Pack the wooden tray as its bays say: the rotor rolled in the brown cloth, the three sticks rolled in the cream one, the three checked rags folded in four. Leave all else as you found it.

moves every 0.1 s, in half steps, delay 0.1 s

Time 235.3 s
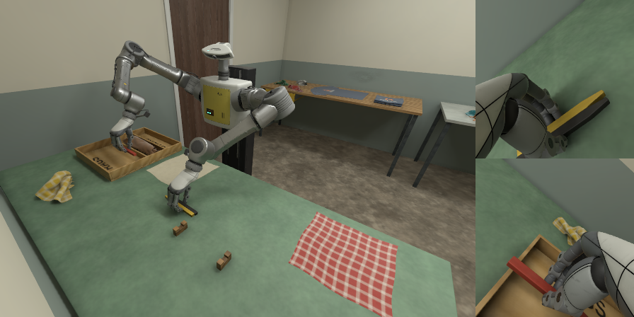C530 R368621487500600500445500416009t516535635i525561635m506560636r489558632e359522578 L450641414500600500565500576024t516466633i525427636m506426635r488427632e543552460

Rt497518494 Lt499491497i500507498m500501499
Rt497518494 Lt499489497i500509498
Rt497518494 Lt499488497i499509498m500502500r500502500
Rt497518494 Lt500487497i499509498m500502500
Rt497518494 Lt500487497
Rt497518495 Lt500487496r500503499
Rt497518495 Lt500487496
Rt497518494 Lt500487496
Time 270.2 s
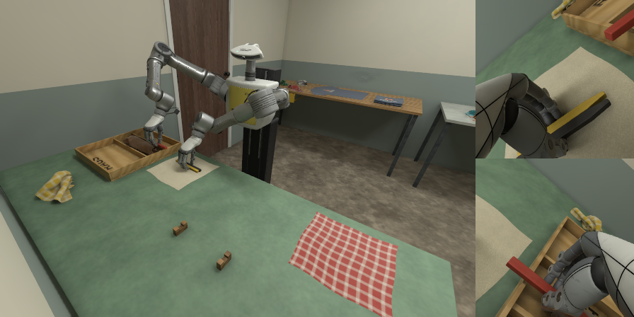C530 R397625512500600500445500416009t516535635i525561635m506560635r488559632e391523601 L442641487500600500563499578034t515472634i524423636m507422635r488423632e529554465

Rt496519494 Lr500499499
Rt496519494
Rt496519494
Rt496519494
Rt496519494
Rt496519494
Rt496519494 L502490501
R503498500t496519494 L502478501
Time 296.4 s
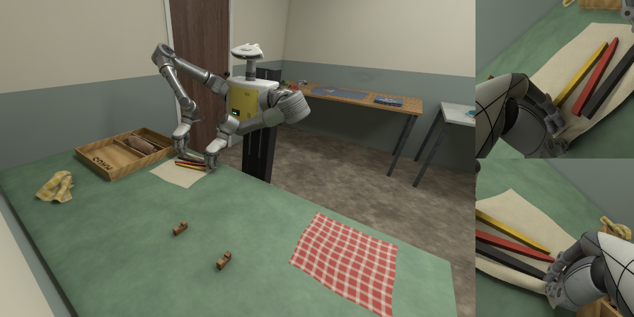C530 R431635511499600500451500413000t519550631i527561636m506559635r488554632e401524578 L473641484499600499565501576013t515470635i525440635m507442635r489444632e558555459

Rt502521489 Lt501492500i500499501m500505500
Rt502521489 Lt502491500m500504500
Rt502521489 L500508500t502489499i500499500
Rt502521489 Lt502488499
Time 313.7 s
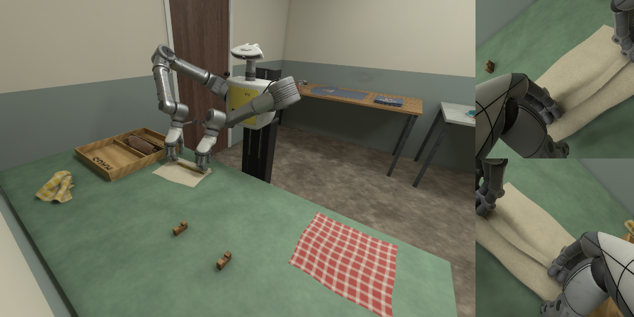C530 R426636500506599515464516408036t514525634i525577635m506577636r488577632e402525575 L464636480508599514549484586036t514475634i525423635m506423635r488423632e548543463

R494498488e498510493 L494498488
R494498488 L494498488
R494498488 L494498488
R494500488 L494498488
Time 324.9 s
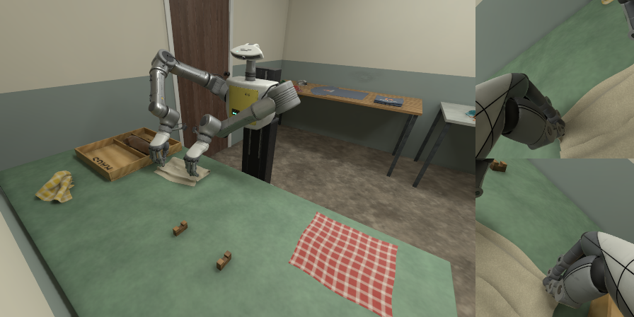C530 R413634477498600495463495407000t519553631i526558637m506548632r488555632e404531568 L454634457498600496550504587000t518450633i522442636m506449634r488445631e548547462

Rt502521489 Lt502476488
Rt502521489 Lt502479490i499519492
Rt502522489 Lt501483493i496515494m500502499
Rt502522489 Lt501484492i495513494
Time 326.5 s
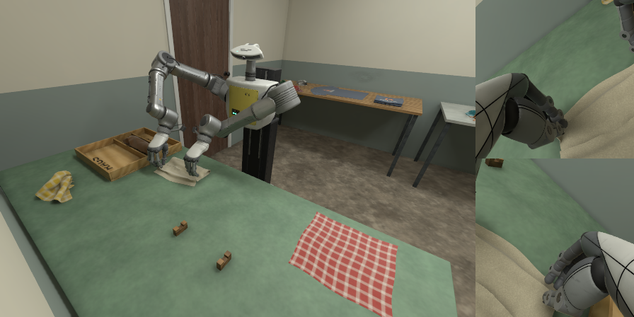C530 R412635476499600498460497408010t516537634i525564635m506564635r488564632e404532567 L454634457498600496550504587000t519449633i527443636m507448634r488445631e548547462

R498500499t499495500i500505500m500504500r500505500 Lt502480491i495517493
R498502499t500498500i500502500m500502500r500502500 Lt502480491
R500500497502502501500t499495500i500505500m500505500r500505500 Lt502480490i495518492
R498500499t499493500i500507500m500507500r500507500 Lt501486493i498516493m500502498
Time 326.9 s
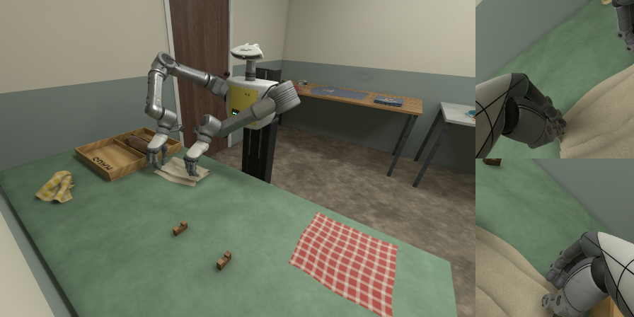C530 R412636475500600498460498409019t516533634i525568635m506568635r488569631e403534567 L454634457498600496550504587000t519449633i524441637m506449634r488445631e548547462

R500498500t499493500i500507500m500507500r500507500 Lt501486494m500502499
Rt499495500m500505500 Lt502481490i496518492m500504498
Ri500502500 Lt502476487i495521491m500505497
Lt502478489i494519492
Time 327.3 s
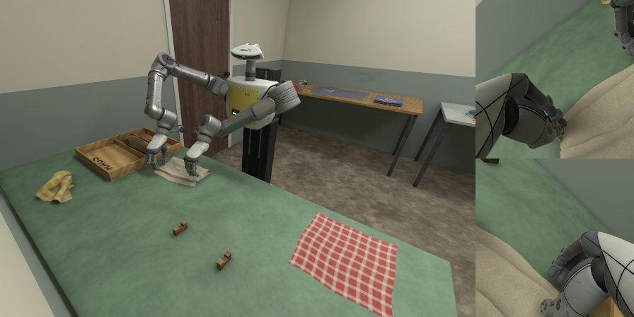C530 R411636474499600499459499409034t514526634i525576635m506576635r488576632e404534566 L454634457498600496550504587000t519448632i527442636m506449633r488445631e548547462

Lt502477488i494520491m500504498
Lt502479489
Lt501487493i492512495m500501500
Lt500489494i492511495m500500501
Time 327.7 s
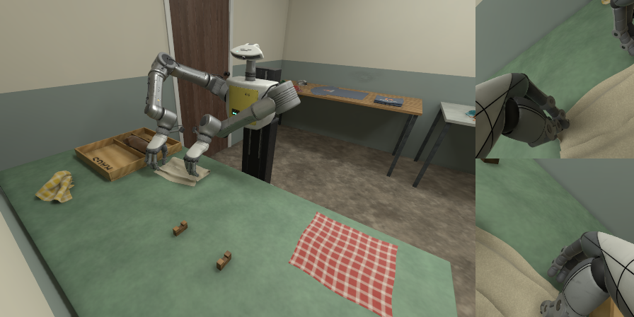C530 R411636474499600499459499409035t514525634i525576635m506577635r488577632e404534566 L454634457498600496550504587000t520444631i530446635m506452632r488445631e548547462

Lt500488494
R500502503 Lt501487493i494516493m500500499
R502510501 Lt501487494i495517493m500500499
R502514501 Lt501485492i494518492m500501499
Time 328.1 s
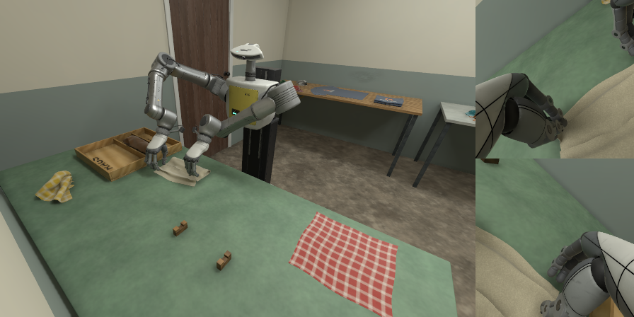C530 R411636474499600499459499409035t514525634i525576635m506577635r488577632e404534566 L454634457498600496550504587000t520445631i528442637m506452632r488445631e548547462

R500516503 Lt501481490i492519491m500502499
R500514503 Lt501482490i493519491
R500512503e503512490 Lt501483491i492516493
R500510503e502512491 Lt501483491i493518492
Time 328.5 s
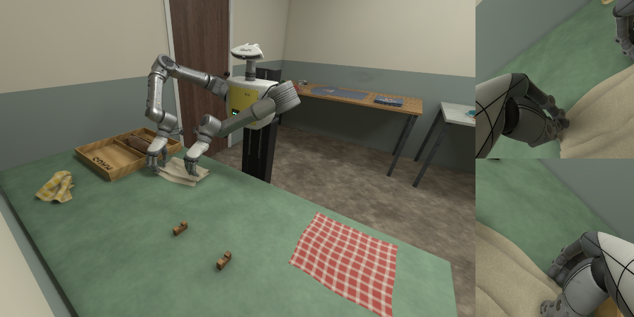C530 R411639474499600499459499409035t514525634i525576635m506577635r488577632e404536565 L454634457498600496550504587000t520443630i528443636m506452632r488445631e548547462

R502506501e500512493 Lt501482490i495523490m500502499
R502506501e499512494 Lt501486493i492517493m500501500
R500506503e499512494 Lt500488493i493516493
Re499512494 Lt500488494m500500501
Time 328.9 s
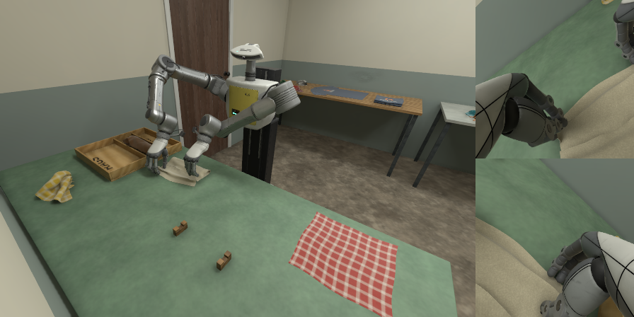C530 R411641474499600499459499409036t514525634i525576635m506577635r488577632e404537564 L454634457498600496550504587000t520443630i527440637m506452632r488445631e548547462

R500506503 Lt500490495i494517493
Lt500489494m500500499
Lt500491495i493515494m500500499
Lt500489494i493516493
Lt501482490i492520491m500502499
Lt501482490
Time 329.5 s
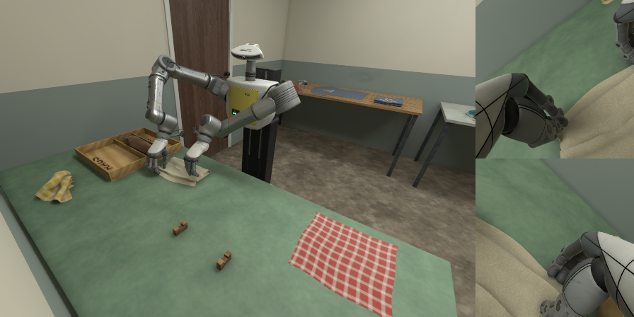C530 R411641474499600499459499409035t514525634i525576635m506577635r488577632e404537564 L454634457498600496550504587000t520443630i529442636m506451632r488445631e548547462

Rt501504500i500497500m500497500r501496500 Lt501482490
Rt501507500i500494500m500493500r501494500 Lt501484491i491517492
Rt502510500i500491500m500491500 Lt501485492
Rt500506499i499498500m500499500r500496500 Lt501483491i493521491
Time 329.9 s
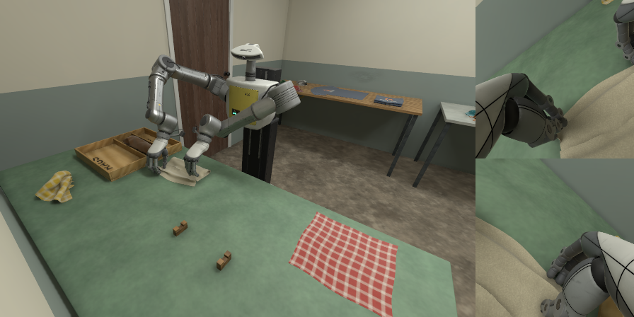C530 R411641474499600499459499409028t515528634i525572635m506572635r489572632e404537564 L454634457498600496550504587000t520443630i525438637m506452632r488445631e548547462

Rt502518495i499492498m500496499r500495500 Lt501481490i499526489
Rt503528490i498486495m500493497r500494500 Lt501481490
Rt503527489i498485495m500492497 Lt501486493i493520492
Rt501516493m500494498 Lt501485492i495522491
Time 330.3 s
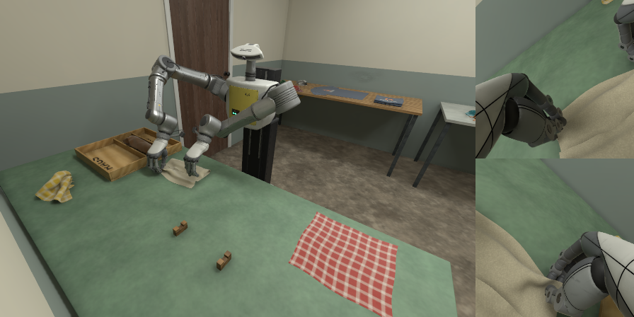C530 R411642474499600499459499409000t518547629i524562633m506564633r489566632e404537564 L454634457498600496550504587000t520443630i526438637m506452631r488445631e548547462

Rt500514494i499490497r500498500 Lt501486492m500501500
Rt500514494 Lt500487493i493519492m500500501
Rt500512495i499490497m500498500r500498500 Lt500487493
Rt500509497i499492498r500497500 Lt501487493
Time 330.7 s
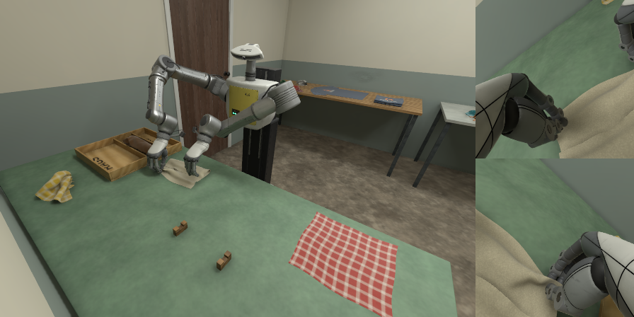C530 R411642474499600499459499409000t518548630i524562633m507562632r489563632e404537564 L454634457498600496550504587000t520444630i527440637m506452632r488445631e548547462

Rt499505499i500494499m500499501 Lt501487494
Rt499503500i500496499m500500501 Lt501487494
Rt499500501i500497500r500498500 Lt501487494
Rt499498501i500499500m500500501 Lt500488495i496519493m500499500
Rt499496502m500501501 Lt500489495
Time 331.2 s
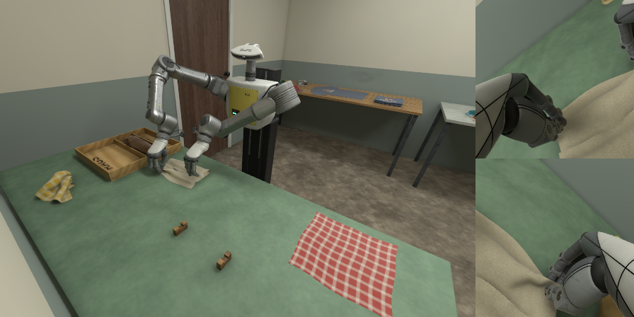C530 R411641474499600499459499409000t518546631i524562634m507562634r489560632e404537564 L454634457498600496550504587000t520444631i526439637m506452632r488445631e548547462

Rt499496502i500500501r500499500 Lt500493497i495516494m500498501
Rt499496501i500501501 Lt499496498i494513495m500498501
R502504504501500498500t499497501m500501501r500499500 Lt500495498i494514495
Rm500500501r499499500 Lt500492496i495516494
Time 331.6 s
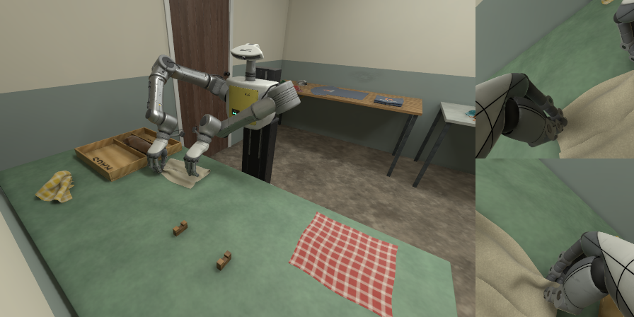C530 R411641474499600499459498409002t517543633i524561635m507562635r489559632e404537564 L454634457498600496550504587000t520445631i527440637m506452632r488445631e548547462

Lt500491495i496517493m500499500
Lt500491495
Rt500503499i500498500m500499500r500499500 Lt501484492i495521491m500501499
Rt500509497i500495498m500497499 Lt502480490i493522491m500502499
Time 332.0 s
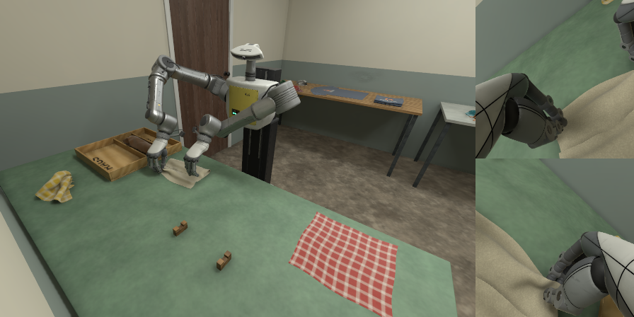C530 R411641474499600499459499409003t517542633i524561635m507562635r488558632e404537564 L454634457498600496550504587000t520445631i528441637m506452632r488445631e548547462

Rt501512496i500494498m500497499 Lt501481490i492520491
Rt500509497 Lt501485493i491516493m500501500
Rt500508497 Lt500490495i495518493m500499501
R500504503t500507498 Lt500489495i499521492
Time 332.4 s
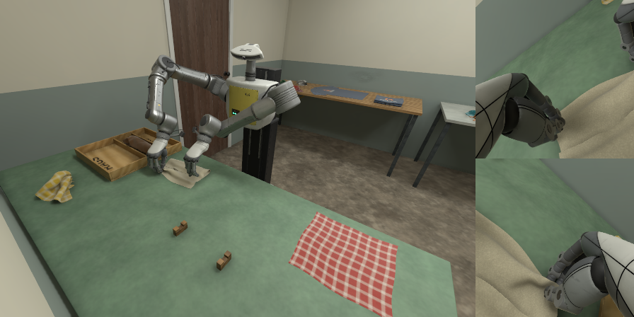C530 R411641474500600499459499409000t518545633i525559634m507560634r488557632e404537564 L454634457498600496550504587000t520444631i523437638m506453632r488445631e548547462

Rt500506498i499496499r500499500 Lt500493497i497518494m500498501
Rt500506498 Lt500493497i495517494
Rt500505498i499497499 Lt500494497i495515494
Rt500504499m500499500 Lt499496498i495514495m500498501
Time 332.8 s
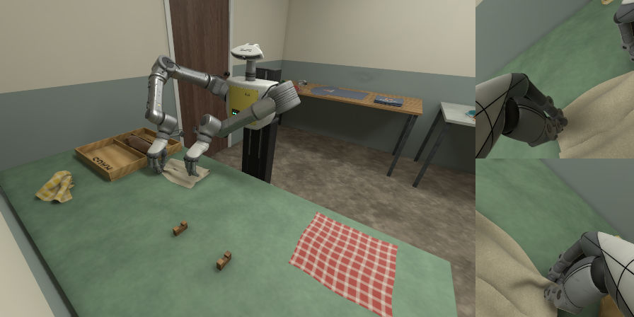C530 R411641474500600499459499409000t518544633i524559635m507560634r488556632e404537564 L454634457498600496550504587000t520444631i527440637m506452632r488445631e548547462

Rt500504499i500498499 Lt500493497i495515494
Rt500503499 Lt500489495i495517493m501500500
Rt500503499i500498500 Lt500488495i495518493m501500500
Rt500502499 Lt500490495
Rt500502499i500499500 Lt500494497i496515494m500498500
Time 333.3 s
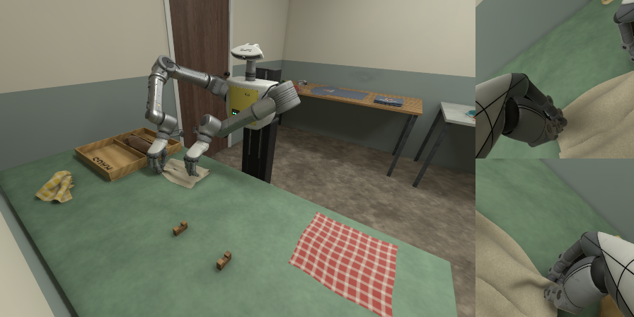C530 R411641474500600499459499409000t518544633i524559635m507559634r488556632e404537564 L454634457498600496550504587000t520444631i526439637m507452632r488445631e548547462

Rt500502500 Lt499496498i497515495m500498501
Rt500502500m500501500 Lt500489495i496518493m499500500
Rt500502500 Lt501485493i494520492m500501500
Rt500501500 Lt501487494i494518493
Rt499500500 Lt500490495i494516493m500499500
Rt500499500i500501500 Lt500495498i495514495m500498501
Lt500492496i495516494m500499501
Lt500488494i494518493m500500501
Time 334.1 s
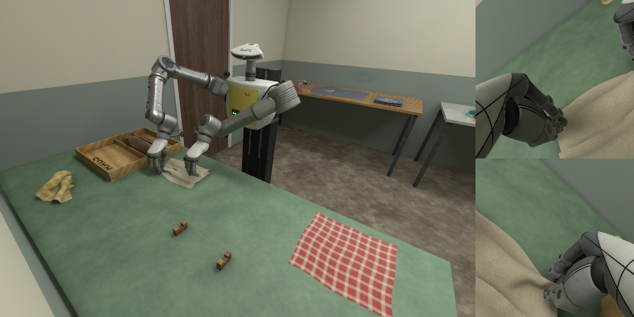C530 R411641474500600499459499409000t517544633i524559634m507560634r488556632e404537564 L454634457498600496550504587000t520445631i527440637m506451632r488445631e548547462

Rt500501500i500499500 Lt500491496i495516494m500499501
Rt500504499i500498500m500499500 Lt500492496m500499500
Rt500504499 Lt500493497i496516494
Rt500503499 Lt500491496i495516493
Rt500502500i500499500r500499500 Lt500488494i495518492m500499500
Rt500501500 Lt501487493i495519492m500500501
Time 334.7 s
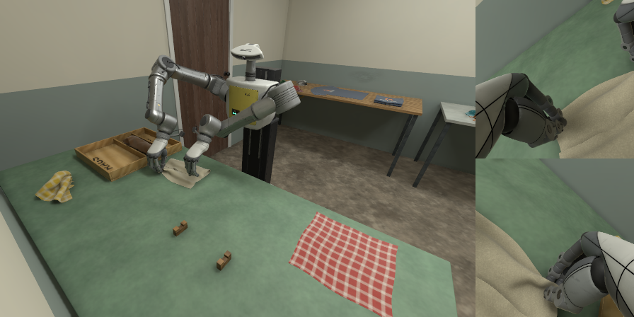C530 R411641474500600499459499409000t517544633i525559635m507560635r488556632e404537564 L454634457498600496550504587000t520445631i526439637m506452632r488445631e548547462

Rt499500500i500501500 Lt501482490i495522491m500502499
Lt501481490i494523491
Rt500499500 Lt501481490i498525490
Rm500500501 Lt501483491i499524490
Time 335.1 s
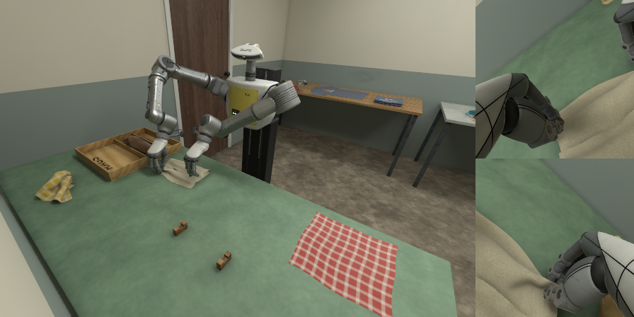C530 R411641474500600499459499409000t517544633i524559635m507560635r488555632e404537564 L454634457498600496550504587000t520445631i526439638m506453631r488445631e548547462

Lt500488495i494518493m500499501
Lt501487494
Lt500489495i492513495
Lt499496498i494511496m500498501
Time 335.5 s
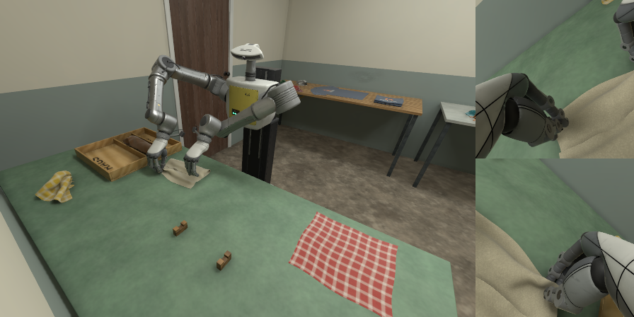C530 R411641474500600499459499409000t517543633i524559635m507559635r488555632e404537564 L454634457498600496550504587000t520444631i529441637m506452632r488445631e548547462

Rt500499501 Lt499497498
Lt499496498i494513495
Lt500490495i494516493m500499500
Lt501486493i494518492m500500499
Rt500501499i500498500 Lt501484492i495519492m500501500
Rt501511496i499493498m500497499 Lt502480489i495523490m500502499
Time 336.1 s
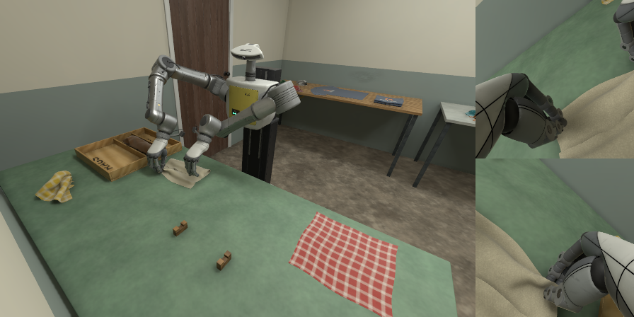C530 R411641474500600499459499409000t517544634i525560635m507559635r488555632e404537564 L454634457498600496550504587000t520445631i526440637m506452632r488445631e548547462

Rt502521491i498488495m499494497 Lt501481490i494522490
Rt503528487i497485493m499492496 Lt501485492i495520491m500500499
Rt503527487r500499500 Lt501484492i495521491
Rt503527487 Lt501483491m500501500
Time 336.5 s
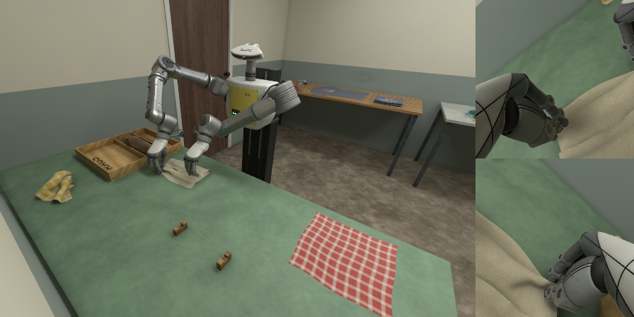C530 R411641474500600499459499409000t518545633i524559635m506558634r488555632e404537564 L454634457498600496550504587000t520444630i529442636m506452631r488445631e548547462

Rt503527487i498484493 Lt501481490i493521491
Rt503527487 Lt501481490
Rt503527487 Lt501485492i496522491m500500499
Rt503527487 Lt501487494i498521492m500499500
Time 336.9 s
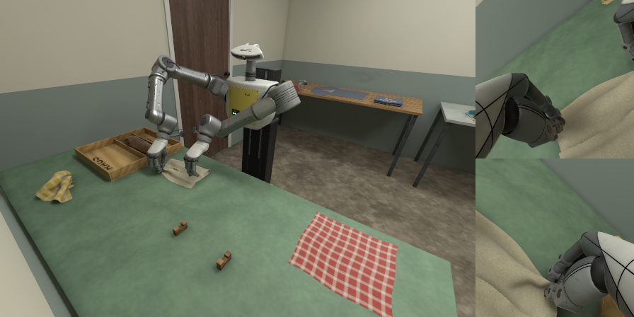C530 R411641474500600499459499409000t518545633i525559635m506557634r488554632e404537564 L454634457498600496550504587000t520444631i523438638m506453632r488445631e548547462

Rt503527487 Lt501484492i499524491m500500501
Rt503527487 Lt502481490m500501500
Rt503527487 L498500499t500490495i498517494m500497501r500498500
Rt503527487 L497500498t499502500i502512495m500493502
